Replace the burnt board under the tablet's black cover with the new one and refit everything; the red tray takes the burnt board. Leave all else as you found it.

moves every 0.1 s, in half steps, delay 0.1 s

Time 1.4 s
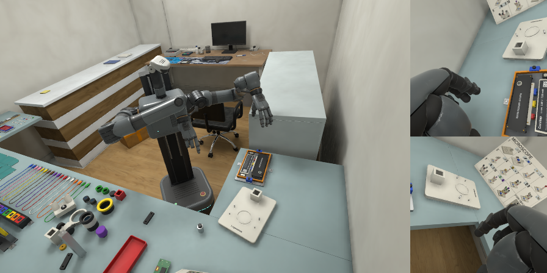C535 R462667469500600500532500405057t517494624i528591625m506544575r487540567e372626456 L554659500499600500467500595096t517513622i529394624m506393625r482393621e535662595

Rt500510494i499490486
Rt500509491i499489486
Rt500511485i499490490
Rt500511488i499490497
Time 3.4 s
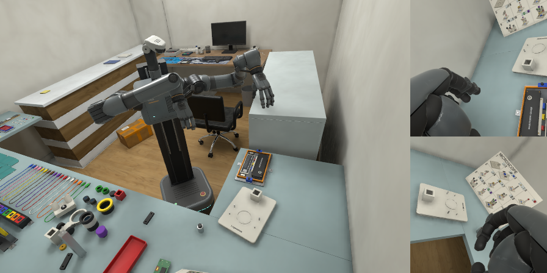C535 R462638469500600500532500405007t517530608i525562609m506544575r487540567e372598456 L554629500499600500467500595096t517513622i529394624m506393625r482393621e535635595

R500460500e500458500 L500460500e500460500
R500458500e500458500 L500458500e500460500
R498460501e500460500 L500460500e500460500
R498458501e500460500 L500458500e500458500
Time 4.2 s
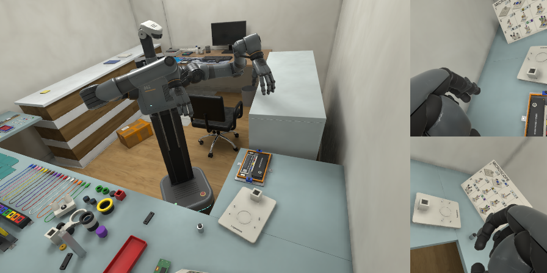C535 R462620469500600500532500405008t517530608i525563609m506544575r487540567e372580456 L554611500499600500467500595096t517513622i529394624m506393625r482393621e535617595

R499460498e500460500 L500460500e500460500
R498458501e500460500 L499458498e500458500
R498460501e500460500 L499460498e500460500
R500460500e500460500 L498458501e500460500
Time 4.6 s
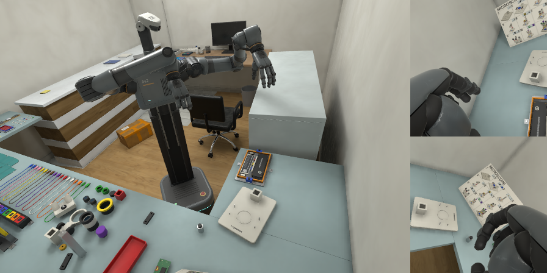C535 R462611469500600500532500405008t517530608i525563609m506544575r487540567e372571456 L554602500499600500467500595096t517513622i529394624m506393625r482393621e535608595

R500462500e500460500 L498460501e500462500
R500460500e500460500 L500462500e500462500
R500460500e500460500 L500462500e500462500
R500466500e500462500 L500464500e499462503
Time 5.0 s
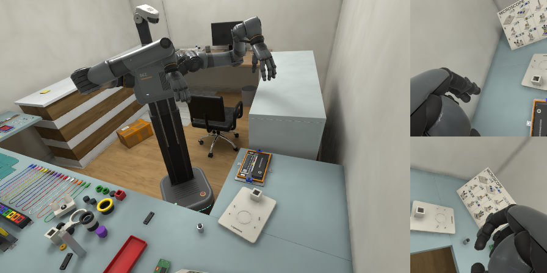C535 R462602469500600500532500405008t517530608i525563609m506544575r487540567e372562456 L554594500499600500467500595096t517513622i529394624m506393625r482393621e535599595

R500474500e499468498 L500472500e497468504
R500482500e499478498 L500482500e497478504
R500490500 L500492500
hold
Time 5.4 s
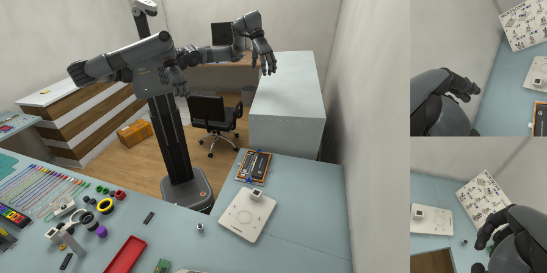C535 R462597469500600500532500405008t517530608i525563609m506544575r487540567e372555456 L554589500499600500467500595096t517513622i529394624m506393625r482393621e535592595

L500498500
hold
hold
B501500499
B506500490
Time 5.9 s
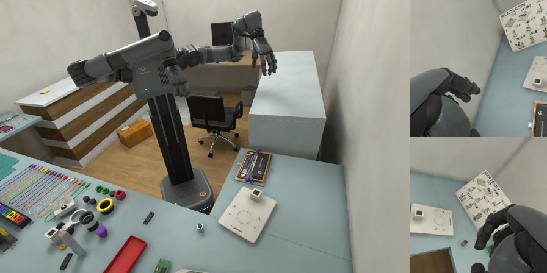C535 R462597469500600500532500405008t517530608i525563609m506544575r487540567e372555456 L554588500499600500467500595096t517513622i529394623m506393625r482393621e535592595

B514500474
R499502494 B523499456
R497504486 L498502485 B530498443
L495502482 B536498435
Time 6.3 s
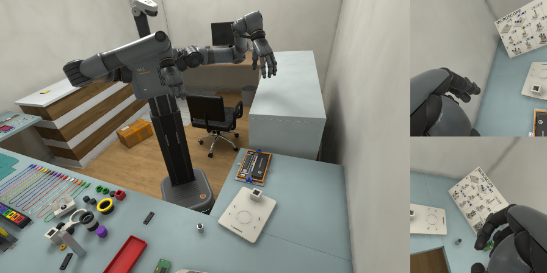C535 R457596462500600499526499403008t517530608i525563609m506544575r487540567e366555454 L551588487499600499474501597096t517513622i529394624m506393625r482393621e538592581

B538498433
B538498433
B534498437
B529498447
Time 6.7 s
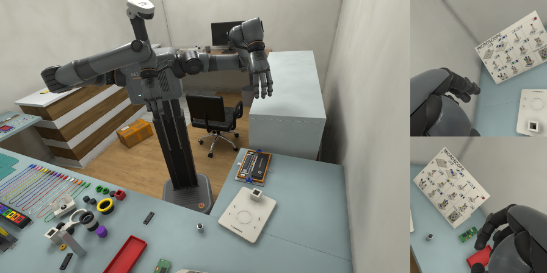C535 R438597436500600500506500400008t517530608i525563609m506544575r487540567e348555449 L535589442499600500494500600096t517513622i529394623m506393625r482393621e543592539

B522499461
L501498506 B514499478
L505498509 B507500495
R508496510 B508500511
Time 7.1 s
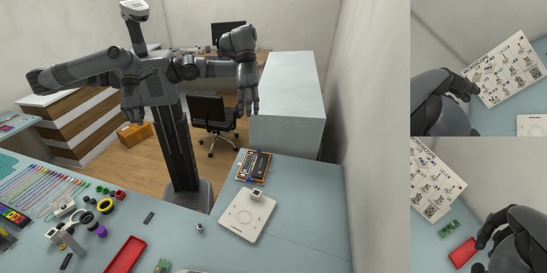C535 R423597424500600501493501400008t517530608i525563609m506544575r487540567e336555449 L521589417500600501507499600096t517513622i529394623m506393625r482393621e541592513

B518500527
R504500500 L505500502 B530501542
B540502554
L502508483 B547502563
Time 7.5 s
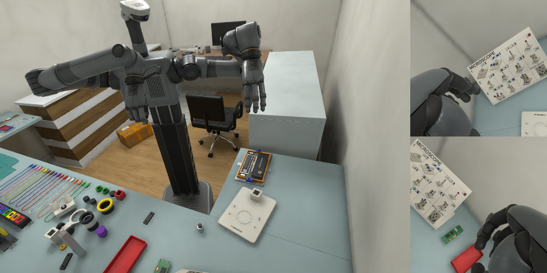C535 R431596421500600499500499400008t517530608i525563609m506544575r487540567e342555436 L529587420499600499500501600096t517513622i529394623m506393625r482393621e542592514

B552503567
R505498502 B553503572
B552504572
R502498508 B549503566
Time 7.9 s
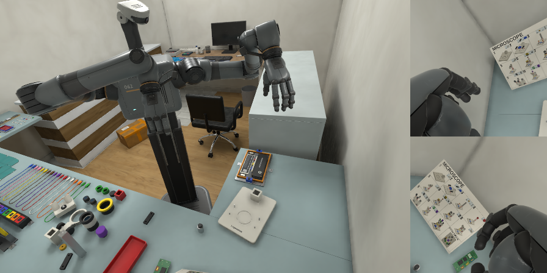C535 R454597401500600500520500402008t517530608i525563609m506544575r487540567e364555401 L550589420499600500480500598096t517513622i529394623m506393625r482393621e543593518

B543503556
R497500499 B535502545
B525501532
R494496506 L494496506 B514501515
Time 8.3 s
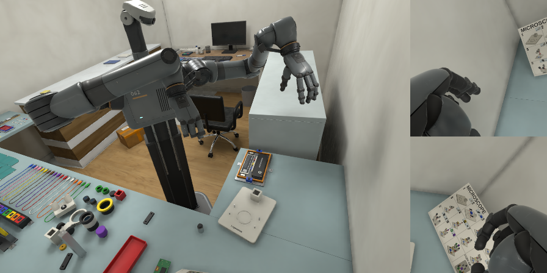C535 R478597392500600500537500407008t517530608i525563609m506544575r487540567e388555375 L569589428499600500463500593096t517513622i529394623m506393625r482393621e544593522

R492496507 L494494506
hold
hold
hold
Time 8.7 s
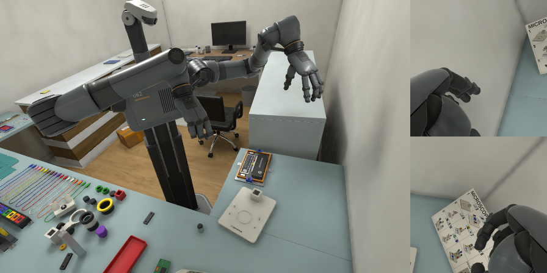C535 R481597390500600500539500408008t517530608i525563609m506544575r487540567e392555371 L571588429499600500460500592096t517513622i529394623m506393625r482393621e545592522

hold
hold
hold
hold
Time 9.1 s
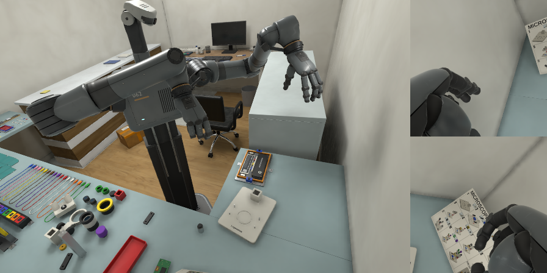C535 R481597390500600500539500408008t517530608i525563609m506544575r487540567e392555371 L571588428499600500460500592096t517513622i529394623m506393625r482393621e545592522

hold
hold
hold
R502506499504502500500
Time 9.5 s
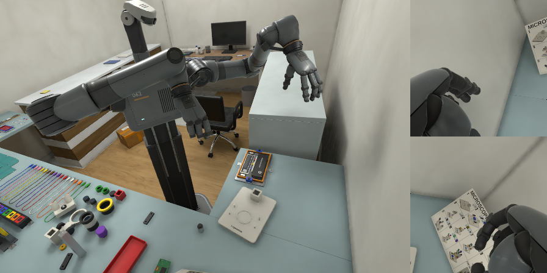C535 R481597390500600500539500408008t517530608i525563609m506544575r487540567e392555371 L571588429499600500460500592096t517513622i529394623m506393625r482393621e545592522

R502514504511508496500e495502498
R499522507519514494500e492504498
R499530510527520492500e488510495
R501538511537528489500e485514494
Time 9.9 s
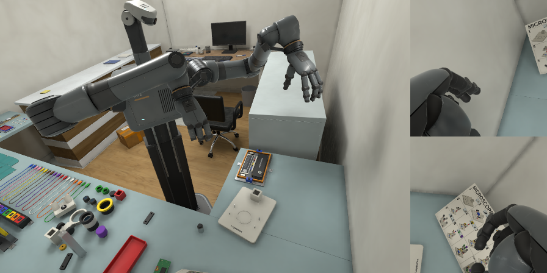C535 R481600391503600508534507406008t517530608i525563609m506544575r487540567e391556371 L571588429499600500460500592096t517513622i529394623m506393625r482393621e545592522

R502542512543536487500e484514495
R503546514550544486500e478520494
R506546515557556487500e476522493
R507544512564566488500e474524494
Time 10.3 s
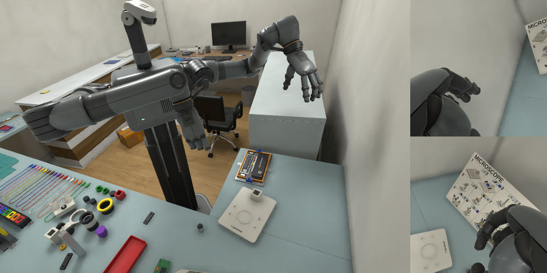C535 R483609395518592536511535407008t517530608i525563609m506544575r487540567e388559370 L571588429499600500460500592096t517513622i529394623m506393625r482393621e545592522

R507542505568576490500e469524494
R509542495572588494500e468524495
R511540483577598499500e466528496
R512540468579606502500e464530497
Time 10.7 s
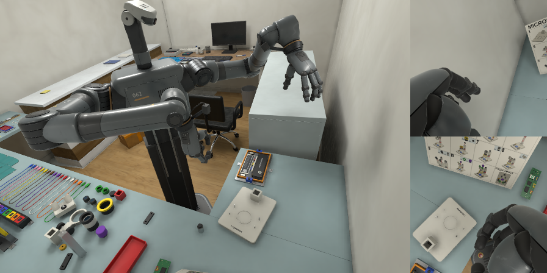C535 R486617397552564556469576443008t517530608i525563609m506544575r487540567e382564368 L571588429499600500460500592096t517513622i529394623m506393625r482393621e545592522

R508544452582614507500e461530499
R501550436583620514500e457530501
R492558420586622519500e458530503
R482566405588626522500e458528503
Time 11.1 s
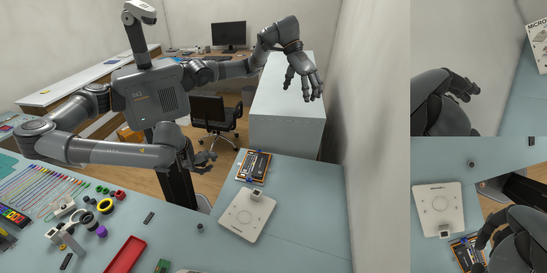C535 R489626387588541525452581533008t517530608i525563609m506544575r487540567e374571368 L571588429499600500460500592096t517513622i529394623m506393625r482393621e545592522

R468576397586626523500e459526504
R451586395584626524500e460524506
R434594393582626525500e459526509
R421594395579622523500e462522510
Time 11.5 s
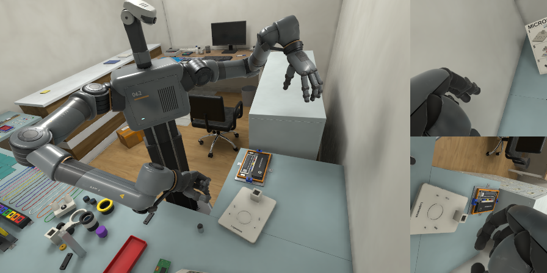C535 R482643363576559473511530595008t517530608i525563609m506544575r487540567e366577369 L571588429499600500460500592096t517513622i529394623m506393625r482393621e544592522

R409598402572618519500e463518511
R399596412567612518500
R392594425559606516500
R391588435551598513500
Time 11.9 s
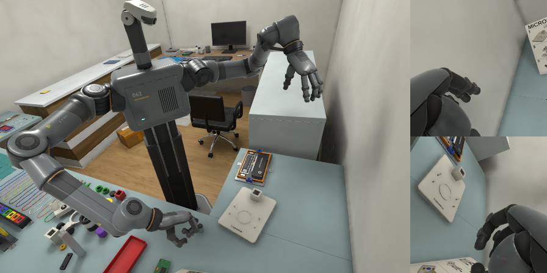C535 R462665340532588466583490555008t517530608i525563609m506544575r487540567e358581372 L571588428499600500460500592096t517513622i529394623m506393625r482393621e545592522

R393578447544590510500
R400566459537578509500
R409556468528568510500
R425546475520556507500
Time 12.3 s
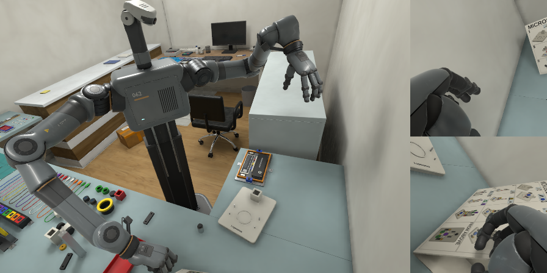C535 R437683329507599487599491485008t517530608i525563609m506544575r487540567e352584374 L571588429499600500460500592096t517513622i529394623m506393625r482393621e545592522

R441534484515542506500
R458522491511528503500
R478510494505514502500
hold
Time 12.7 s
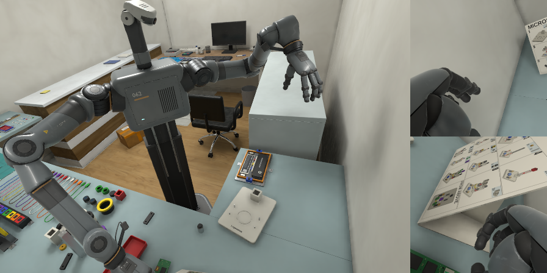C535 R424691325500600500588500452008t517530608i525563609m506544575r487540567e349584376 L571588429499600500460500592096t517513622i529394623m506393625r482393621e545592522

hold
hold
hold
R503508501t500498500i500502500
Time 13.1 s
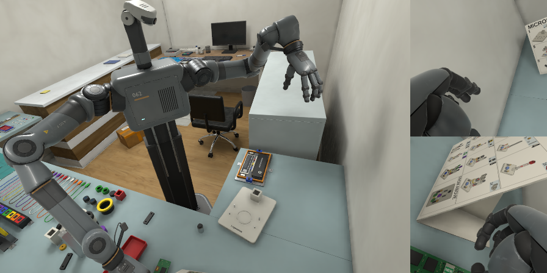C535 R423692325500600500587500451008t517530608i525563609m506544575r487540567e349584376 L571588429499600500460500592096t517513622i529394623m506393625r482393621e545592522

R503520501
R504536503
R506548503499500498500
R506554503
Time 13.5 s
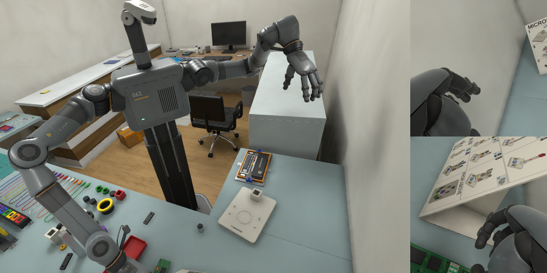C535 R424698325500600500587500451010t517528608i526565609m506544575r487540567e350588376 L571588429499600500460500592096t517513622i529394623m506393625r482393621e545592522

R505550502
R505542502
R503534501
R500528500
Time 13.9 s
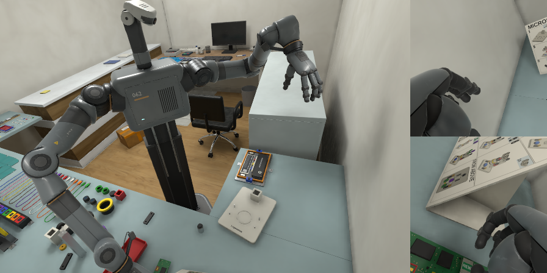C535 R425708325501600500587500451010t517528608i526565609m506544575r487540567e353599377 L571588429499600500460500592096t517513622i529394623m506393625r482393621e545592522

R500520500
R498512501
hold
R500500500502500499500
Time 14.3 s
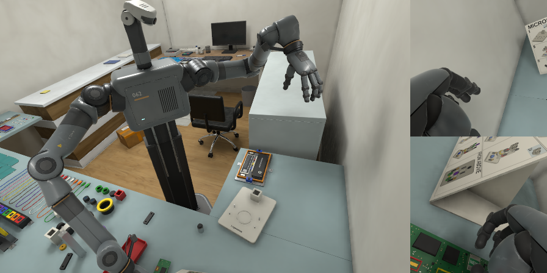C535 R425712325501600500587499451010t517528608i526565609m506544575r487540567e354604378 L571588429499600500460500592096t517513622i529394623m506393625r482393621e545592522

hold
R500500500500500500500
hold
R500504500
R499508498
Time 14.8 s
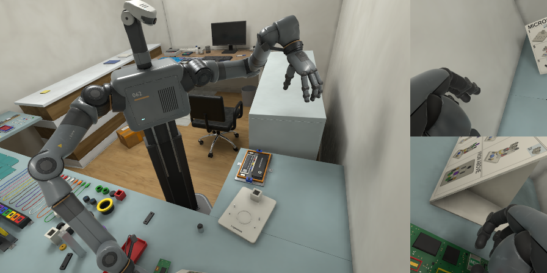C535 R425712325501600501587500451010t517528608i526565609m506544575r487540567e354604378 L571588429499600500460500592096t517513622i529394623m506393625r482393621e545592522

R499510498
R499510498
R499508498
R500506500
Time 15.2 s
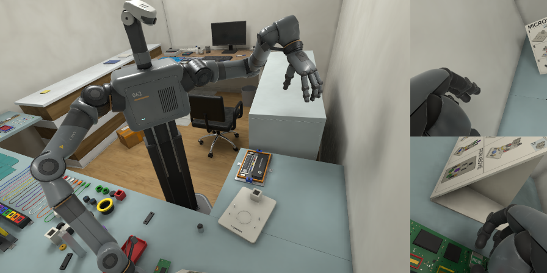C535 R425714325501600501587500451010t517528608i526565609m506544575r487540567e355606379 L571588429499600500460500592096t517513622i529394623m506393625r482393621e545592522

R500504500
hold
hold
Rt500503500i500497500
Rt500505500i500495500
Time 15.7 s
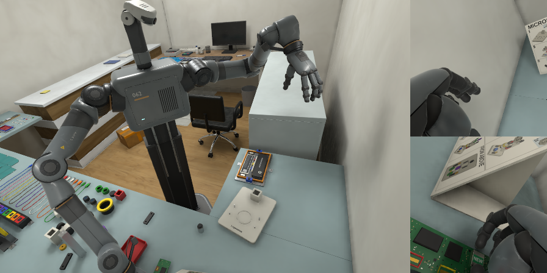C535 R425715325501600501587499451010t517528608i526565609m506544575r487540567e355606379 L571588429499600500460500592096t517513622i529394623m506393625r482393621e545592522

hold
hold
Rt501502498i500496498m500500499r500500499
Rt501507496i499492495m500500497r500500497
Rt502511494i499488493
